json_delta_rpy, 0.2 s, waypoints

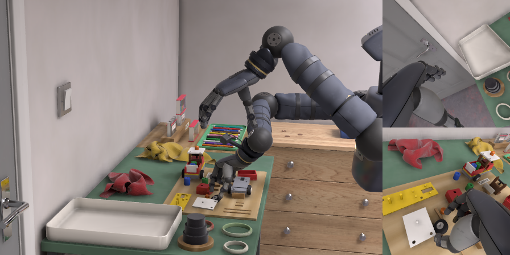R 548 21 897, 30 17 -94, 49 -87 0, 25, tips 15 19 124, 15 75 125, 6 44 74, -10 40 66, -21 39 59. L 520 390 1200, 0 0 -100, -100 0 0, 96, tips 15 12 123, 21 -106 124, 4 -106 125, -13 -107 122, -28 -104 102. Camera 533 1865 1550, 5 -97 -24, -100 -6 2

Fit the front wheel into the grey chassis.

{"right": {"position": {"x": -1.2, "y": -0.2, "z": -7.2}, "thumb": {"thumb_x": 0.1, "thumb_y": -0.1, "thumb_z": 0.0}, "middle": {"middle_x": 0.0, "middle_y": 0.0, "middle_z": 0.4}, "ring": {"ring_x": 0.0, "ring_y": 0.0, "ring_z": 0.5}, "little": {"little_x": 0.4, "little_y": 0.0, "little_z": -0.1}}, "left": {"position": {"x": 0.0, "y": 0.1, "z": 0.0}}}
